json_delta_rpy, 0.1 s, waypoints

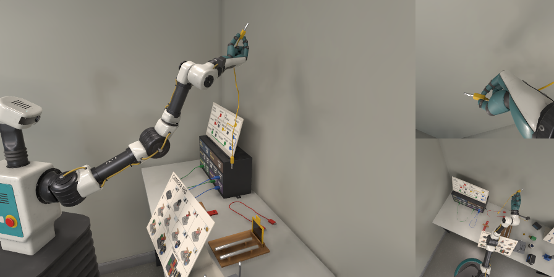R 397 -720 838, 56 -9 82, 45 -80 -40, 1, tips 16 36 124, 16 60 125, 7 45 63, -10 43 56, -22 41 51. Base. Camera -653 -861 824, 91 24 -33, 25 -97 -2

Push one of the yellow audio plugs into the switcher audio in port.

{"arm": {"position": {"x": 1.0, "y": -0.3, "z": -0.3}, "rotation": {"roll": 0.1, "pitch": 0.9, "yaw": 0.0}, "grip": 0.00, "thumb": {"thumb_x": 0.7, "thumb_y": 11.6, "thumb_z": -3.8}, "index": {"index_x": 1.9, "index_y": -13.0, "index_z": -4.8}, "middle": {"middle_x": -0.1, "middle_y": -1.0, "middle_z": 1.4}, "ring": {"ring_x": -0.3, "ring_y": -0.5, "ring_z": 0.1}, "little": {"little_x": 0.9, "little_y": -1.4, "little_z": 1.1}}, "base": {"forward": 22.4, "left": 14.9, "turn_left": -1.3}}
